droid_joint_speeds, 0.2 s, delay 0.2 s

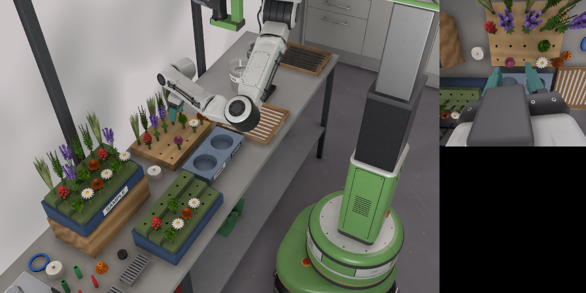R joints -102 60 102 115 -51 -80 -26, 663 211 973, 24 5 -97, 19 -98 0, 51. Torso joints 592. Base. Camera -285 1319 2192, 40 -59 -70, -85 -52 -5

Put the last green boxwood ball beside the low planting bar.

[0.53, -0.09, -0.12, -0.05, 0.04, -0.16, -0.08, 0.45, 0.000, 0.000, 0.000, 0.00]
